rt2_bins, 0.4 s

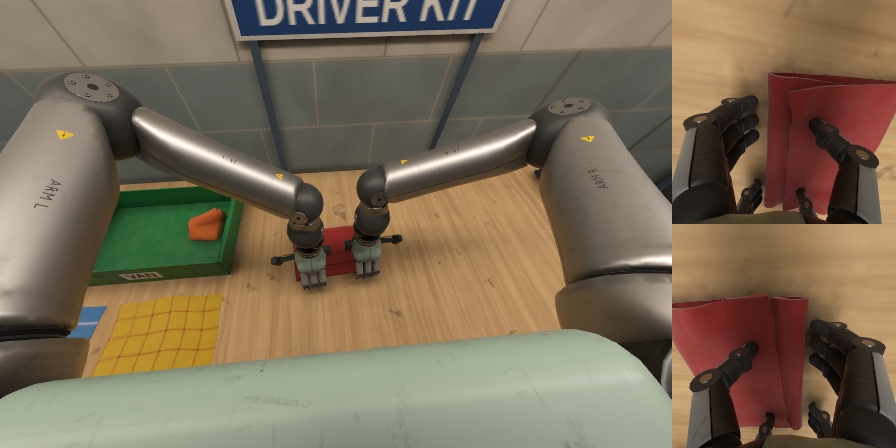R 417 -110 29, 4 0 -100, -99 -10 -4, 59, tips 0 -39 145, 23 38 147, 0 38 147, -23 38 147. L 400 38 29, 5 2 -100, 99 10 5, 58, tips 0 39 145, 23 -37 147, 0 -37 146, -23 -37 146. Base. Head -5 55. Camera 128 -7 652, 57 -5 -82, -9 -100 0

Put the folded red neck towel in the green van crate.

0 128 128 123 128 128 128 132 128 128 128 128 128 128 128 128 128 128 128 128 128 128 123 128 128 128 136 128 128 128 128 128 128 128 128 128 128 128 128 128 128 128 128 128
